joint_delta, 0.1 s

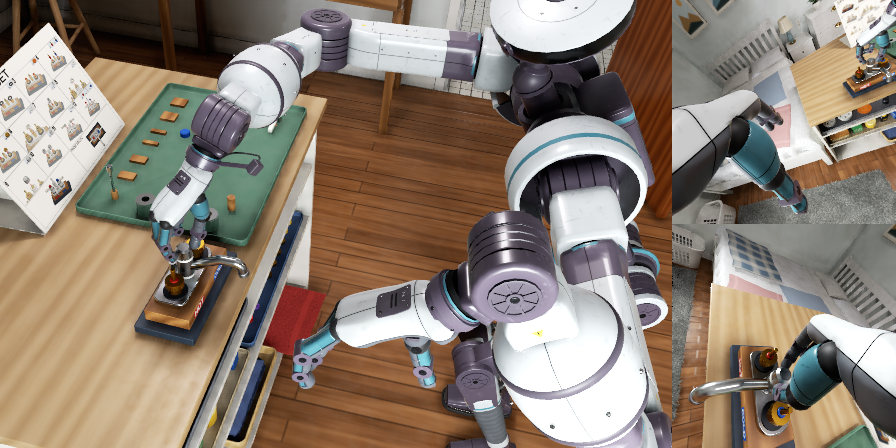R joints 122 9 -84 83 70 -63 31, 788 256 974, 0 0 -100, 69 72 0, 15, tips 21 34 153, 23 83 154, 9 56 88. L joints 15 78 72 104 87 -108 3, 451 679 1229, 1 0 -100, -100 0 -1, 119, tips 21 14 152, 30 -130 154, 6 -130 154. Torso joints 351. Camera 505 1172 1927, 0 -73 -68, -100 -6 6

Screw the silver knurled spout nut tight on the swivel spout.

R500500500499500499500502t491500500i510500500m500500500
